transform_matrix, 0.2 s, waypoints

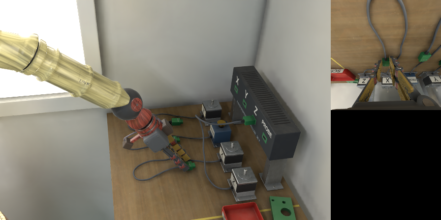R 646 250 32, 55 9 -83, -17 99 -1, 23. Camera 580 -515 812, 1 79 -61, 100 -1 1
matrix: -0.821 -0.171 0.545 0.646 -0.147 0.985 0.087 0.250 -0.552 -0.009 -0.834 0.032; gripper: 0.023

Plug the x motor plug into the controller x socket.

matrix: -0.818 -0.170 0.549 0.620 -0.146 0.985 0.089 0.251 -0.556 -0.007 -0.831 0.100; gripper: 0.013
